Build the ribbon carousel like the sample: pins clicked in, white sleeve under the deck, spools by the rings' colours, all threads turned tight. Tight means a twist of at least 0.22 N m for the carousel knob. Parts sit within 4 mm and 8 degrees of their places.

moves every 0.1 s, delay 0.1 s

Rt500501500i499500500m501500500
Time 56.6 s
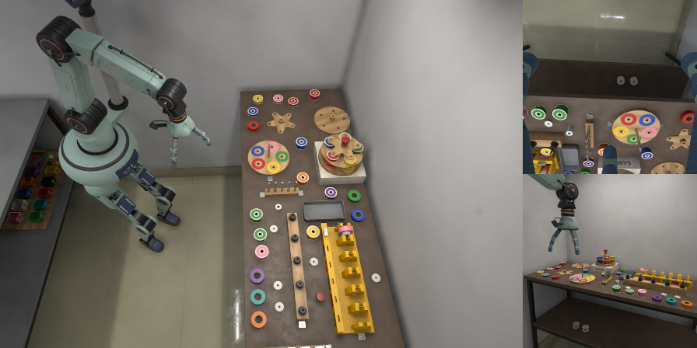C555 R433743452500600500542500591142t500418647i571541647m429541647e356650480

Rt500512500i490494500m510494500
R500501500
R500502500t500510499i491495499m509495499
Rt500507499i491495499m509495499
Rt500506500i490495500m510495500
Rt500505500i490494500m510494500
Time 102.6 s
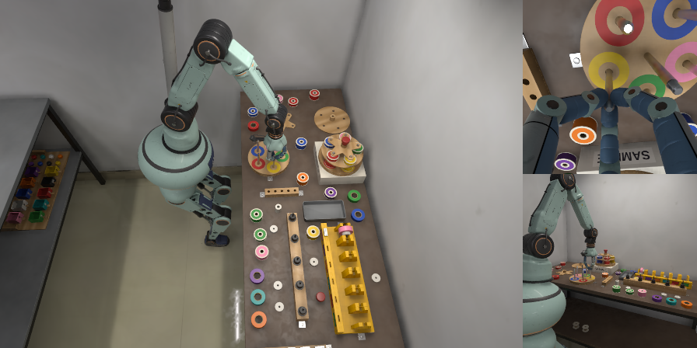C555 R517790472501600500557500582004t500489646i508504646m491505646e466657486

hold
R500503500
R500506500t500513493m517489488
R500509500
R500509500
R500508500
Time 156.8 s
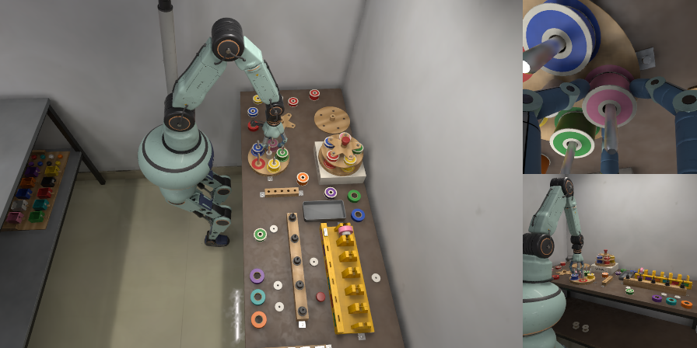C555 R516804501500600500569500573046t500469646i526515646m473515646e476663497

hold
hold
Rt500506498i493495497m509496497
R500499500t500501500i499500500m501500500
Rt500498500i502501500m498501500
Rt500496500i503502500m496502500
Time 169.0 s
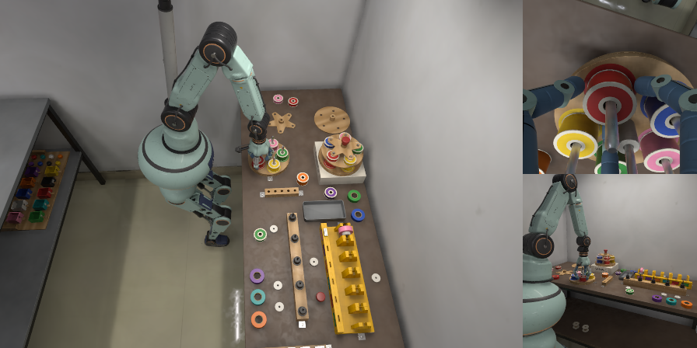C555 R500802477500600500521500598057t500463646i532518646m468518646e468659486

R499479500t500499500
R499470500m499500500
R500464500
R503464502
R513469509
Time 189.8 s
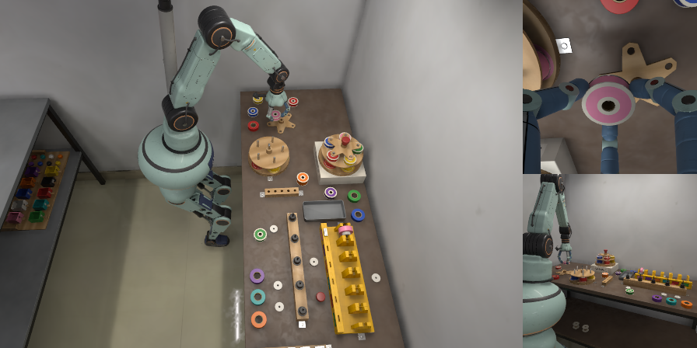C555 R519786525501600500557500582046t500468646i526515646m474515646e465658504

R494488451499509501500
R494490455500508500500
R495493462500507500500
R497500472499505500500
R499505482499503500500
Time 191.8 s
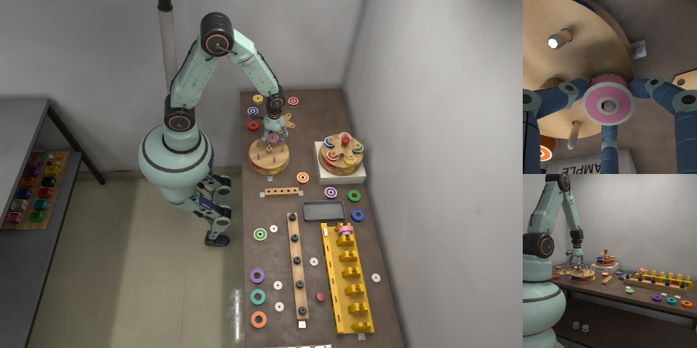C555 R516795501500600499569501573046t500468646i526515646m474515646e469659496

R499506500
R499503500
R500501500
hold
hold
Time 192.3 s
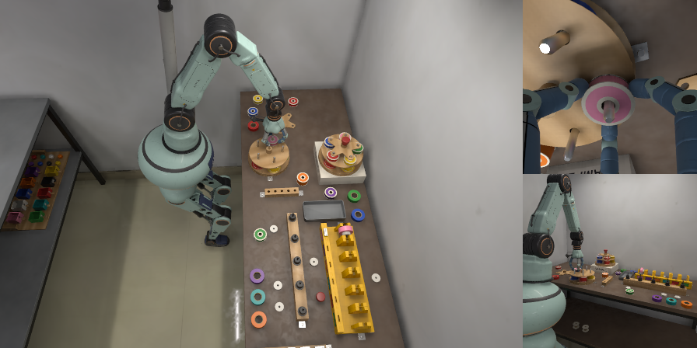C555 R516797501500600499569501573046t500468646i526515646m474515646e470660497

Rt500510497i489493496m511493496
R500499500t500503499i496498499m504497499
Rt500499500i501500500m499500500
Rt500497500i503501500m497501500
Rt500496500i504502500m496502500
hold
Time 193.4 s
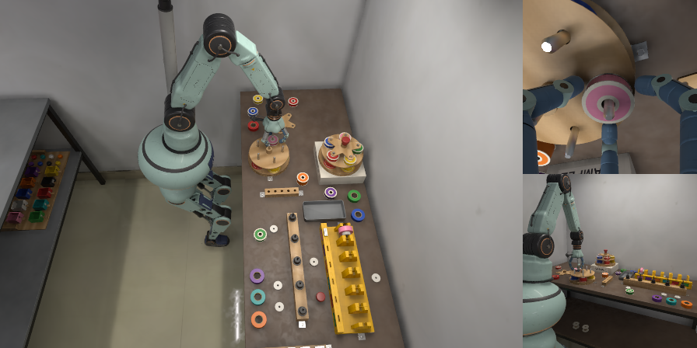C555 R516795501500600499569500573059t500463646i532518646m468518646e468658496

R501472503
R505476513500498500500
R510484526500496500500t500499500i501501500m499501500
R516494539500493500500
R519502546500492500500
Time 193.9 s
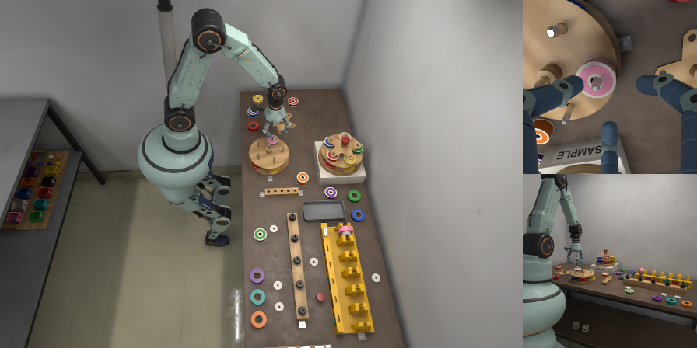C555 R519784509501600499565500576060t500462646i533519646m467519646e463656499

R519506549501492501500
R519507550501491500500
R519506549501492500500
R519506550501492500500
R520507550500491500500
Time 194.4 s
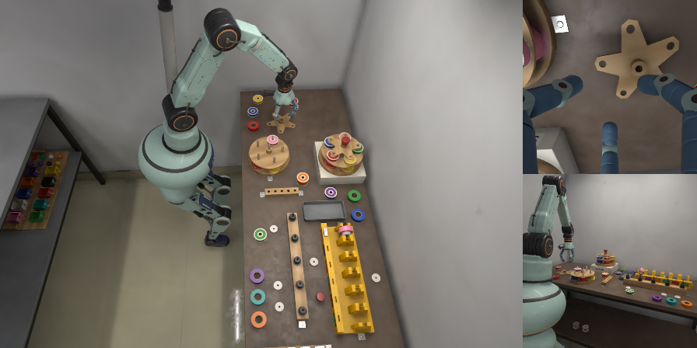C555 R530786536500600499553501585061t500462646i534520646m467519646e474664511

R520507550500491499500
R519506549501492499500
R519506548501492500500
R518507545501492500500
R515509540501493500500
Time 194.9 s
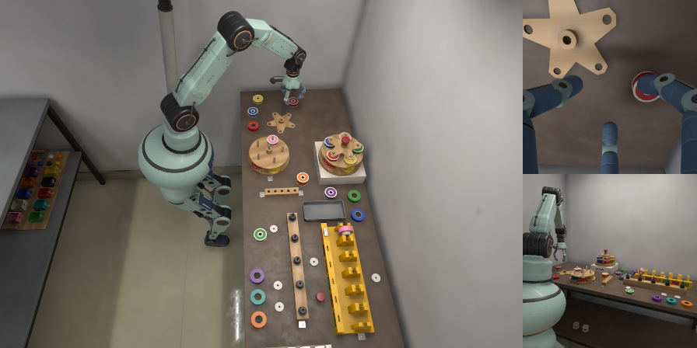C555 R540790564500600499538501592061t500462646i534520646m467519646e483677526

R511511529501495499500
R507512517501497499500
R504509508
R501506502
R500503500
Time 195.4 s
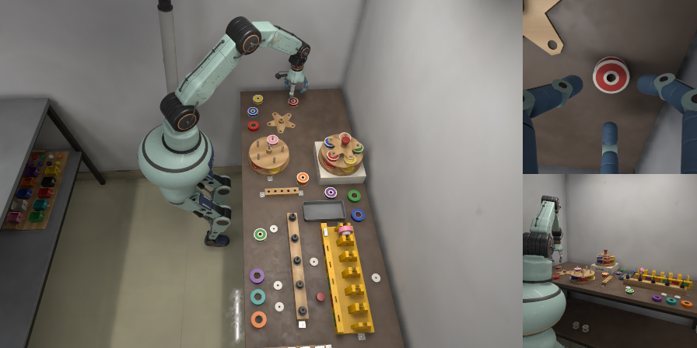C555 R545796575500600499532501595061t500462646i534520646m467519646e487684532

hold
hold
hold
R500504500
R500511500
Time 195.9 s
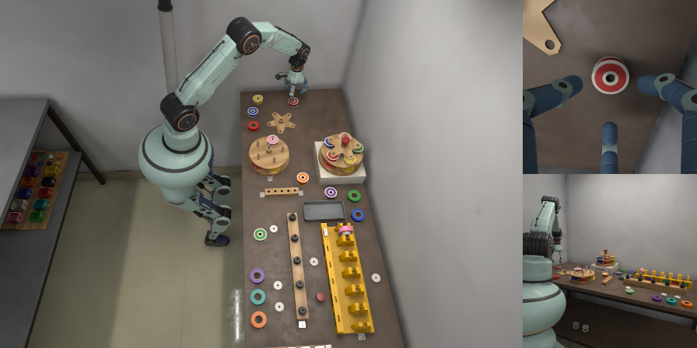C555 R545797575500600500532500595061t500462646i534520646m467519646e487685532

R500521500
R500528500
R500527500
R500520500
R500513500
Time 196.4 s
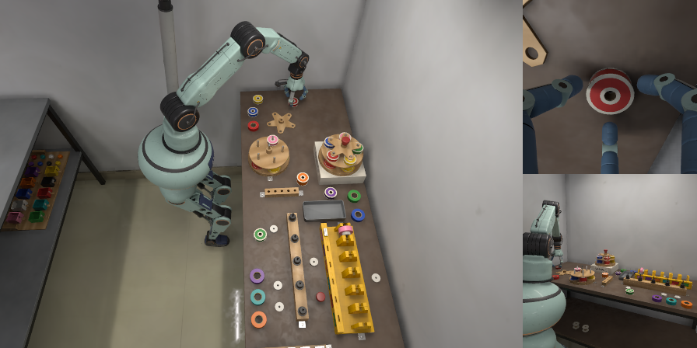C555 R545809575500600499532500595061t500462646i534520646m467519646e491691534

R500507500
hold
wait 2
R500501500t500504500i496498500m504498500
hold
Rt500504500i496498500m504498500
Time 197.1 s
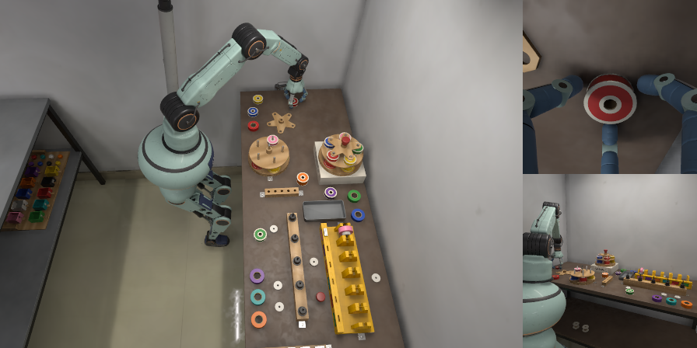C555 R545811575500600500532500595058t500463646i532519646m468518646e491692535

Rt500504500i496497500m504498500
Rt500504500i496497500m504498500
Rt500504500i496498500m504498500
Rt500500501i499500500m500499500
Rt500505499i493496498m506496498
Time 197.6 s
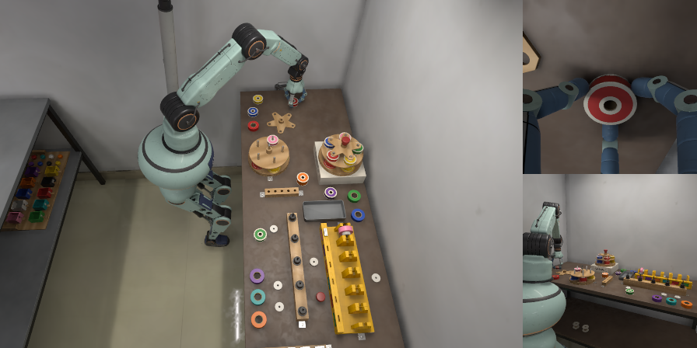C555 R545811575500600500532500595049t500468647i528517647m472516647e491692535

Rt500510497i487492495m513492495
R500496500t500513495i483490493m517491493
R499489499
R496478492
R493471484
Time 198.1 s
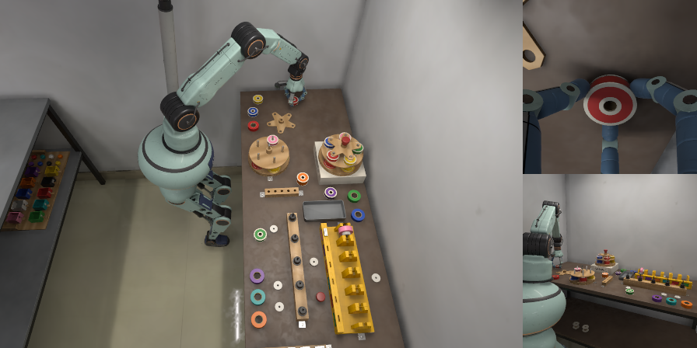C555 R544806574500600500532500595046t500469646i527516646m474516646e490688533

R487473471
R482478459
R479483454500499500500
R478487453
R478488453499499501500
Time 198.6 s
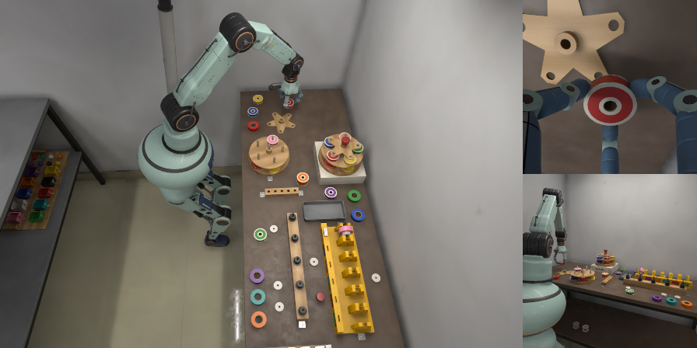C555 R534795553501600500531499595046t500469646i527516646m474516646e480671519

R478488452
R478488453
R478488452
R478488452
R479488453499499501500
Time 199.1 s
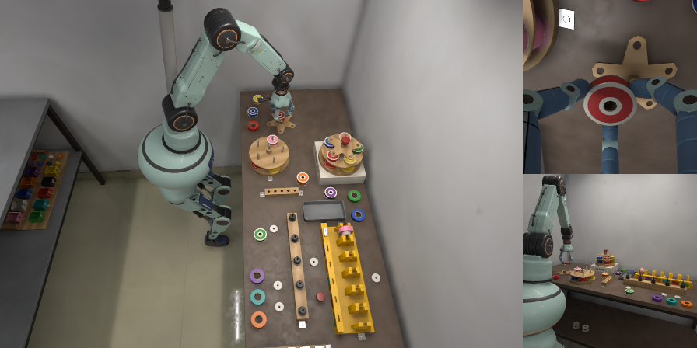C555 R522788526501600500530500595046t500469646i527516646m474516646e468660505

R479488453
R478488453500499500500
R478488454
R478488453
R479488453499499501500
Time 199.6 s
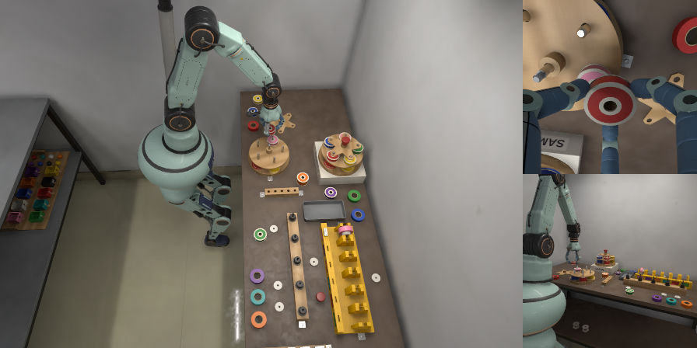C555 R510781500501600500529499596046t500469646i527516646m474516646e453652494

R480489454
R480494456
R483500462
R490508474
R495514486
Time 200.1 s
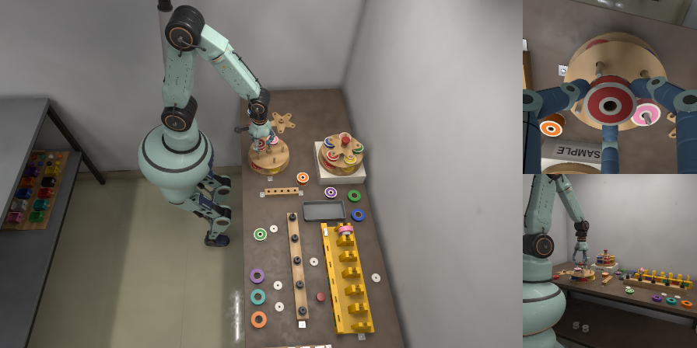C555 R500780479501600500528500596046t500469646i527516646m474516646e446650491

R499513495
R500508499
hold
hold
R500500500
hold
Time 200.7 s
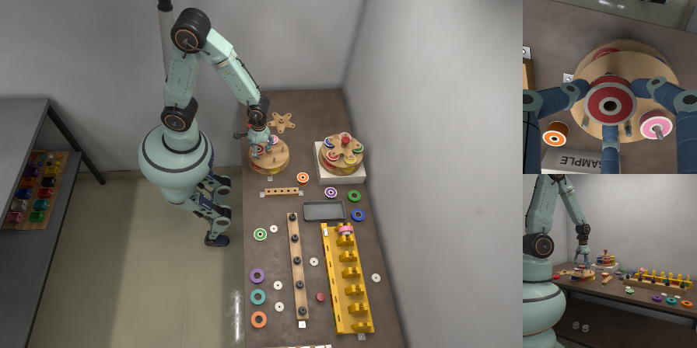C555 R500784477500600499528500596046t500469646i527516646m474516646e450651490

R500501500
R500504499
R500507499
R500509499
R500510500
R500513500
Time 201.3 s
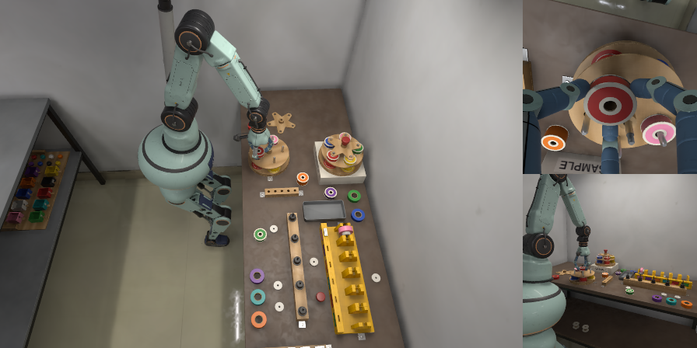C555 R500788477500600500528500596046t500469646i527516646m474516646e453652489

R500516500
R500516499
R500514499
R500510500
R500506500
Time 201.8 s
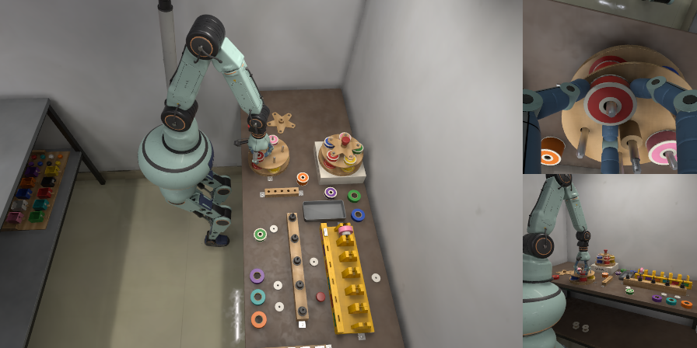C555 R500796477500600500528500596046t500469646i527516646m474516646e461655488

R500503500
hold
hold
hold
R500499500t500506498i492496497m508495497
Rt500499500i499500500m501500500
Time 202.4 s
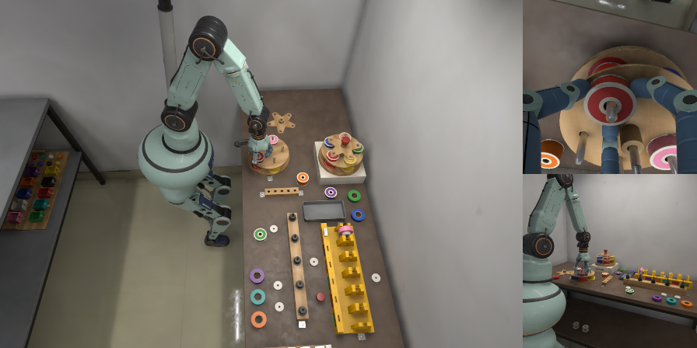C555 R500796477500600499528500596046t500469646i527516646m473516646e462655488

Rt500498500i502501500m498501500
Rt500496500i503502500m497502500
Rt500496500i504502500m496502500
Rm497502500
R500499500t500498500
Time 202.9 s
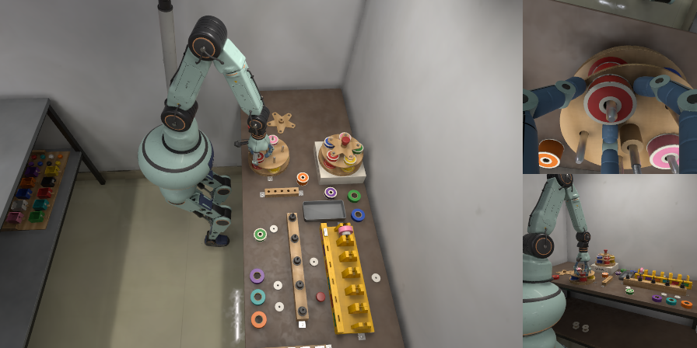C555 R500796477500600499528500596056t500464646i531518646m469518646e462655488

R500494500m498501500
R500488500t500499500i501501500
R499478501
R499469503
R498470515500501500500
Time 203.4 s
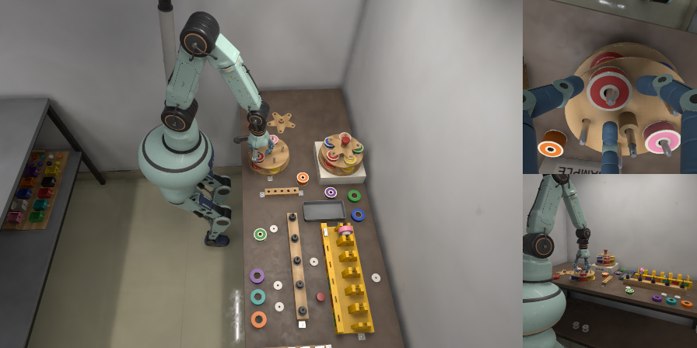C555 R500787477500600499528500596059t500463646i532519646m467519646e452651490

R498477530500502500500t500498500i501501500m499500500
R497491543500503500500
R496502550500505500500
R496507553501505501500i501500500
R495509555501505501500
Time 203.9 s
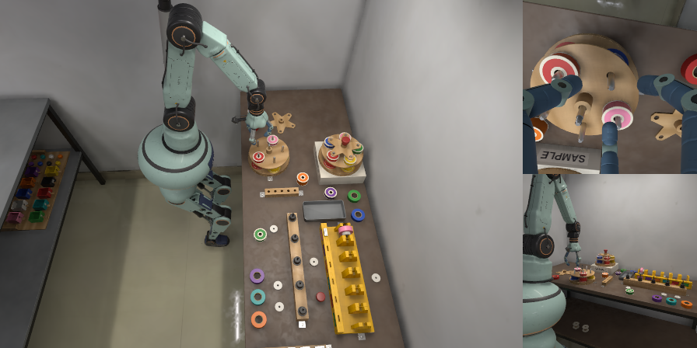C555 R498782500500600499535501594062t500461646i533520646m467519646e446650494

R495510556501505500500
R495510555501505500500
R496510554501505500500
R496510555501505500500
R496509555501505500500
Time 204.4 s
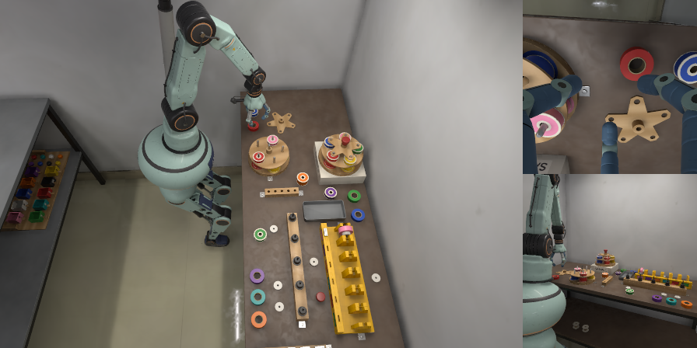C555 R495787531500600498543501590062t500461646i534519646m467519646e454653503

R496509554501505500500
R495511550501504500500
R496512545501504500500
R497513533
R498514522501502501500
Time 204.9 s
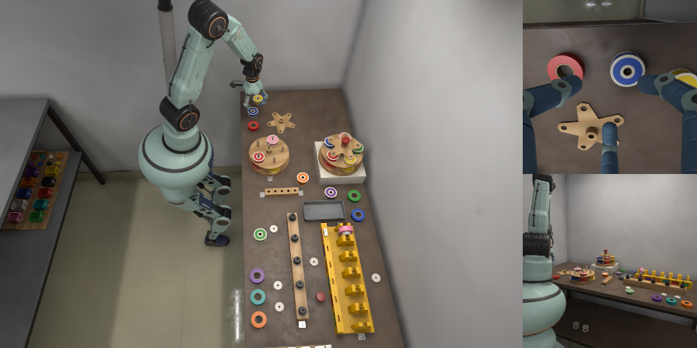C555 R493793555501600498550501587062t500461646i534519646m467519646e461659517

R499511510
R500508503501500500500
hold
hold
hold
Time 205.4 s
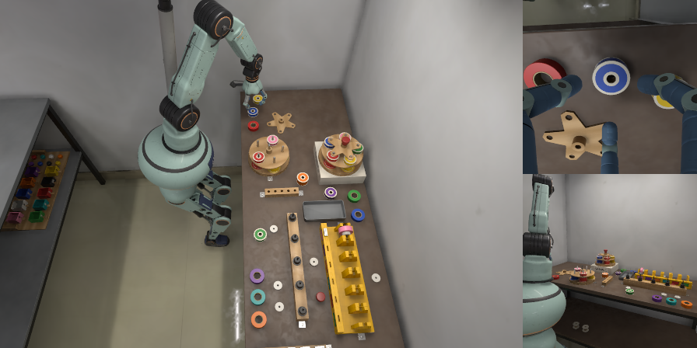C555 R493796558500600499551501586062t500461646i534519646m467519646e463661521

R500505500
R500511500
R501520501
R501527501
R500526501
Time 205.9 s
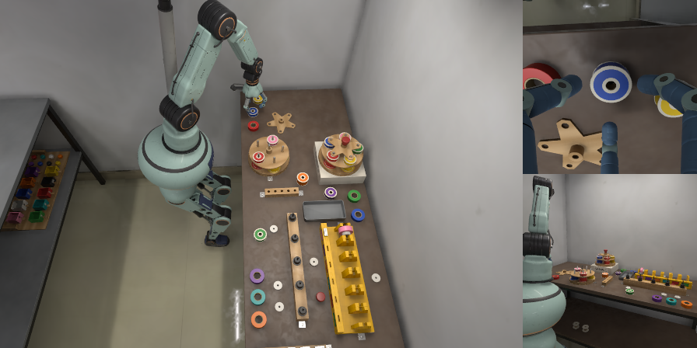C555 R493804558500600499551501586062t500461646i534519646m467519646e468665525

R500521501
R500513500
R500507500
R500503500
hold
